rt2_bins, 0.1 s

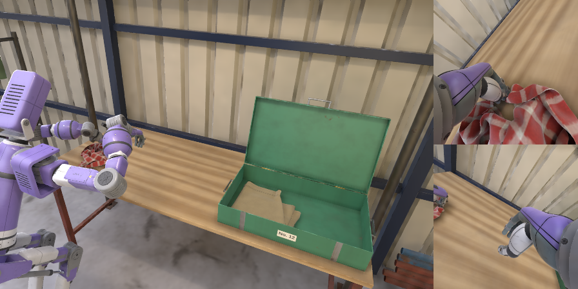R 465 -328 251, 9 10 -99, 100 -2 9, 28, tips 15 25 124, 21 69 125, 4 69 125, -13 70 122. L 630 15 18, 0 0 -100, -84 55 0, 0, tips 14 -56 119, 22 -47 125, 4 -49 125, -13 -47 122. Base. Camera -475 -1183 947, 81 34 -48, 41 -91 4

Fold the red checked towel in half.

0 128 128 128 128 128 128 180 128 128 128 128 128 128 128 128 128 128 128 128 128 128 133 128 128 128 255 128 128 128 128 128 128 128 128 128 128 128 128 128 128 128
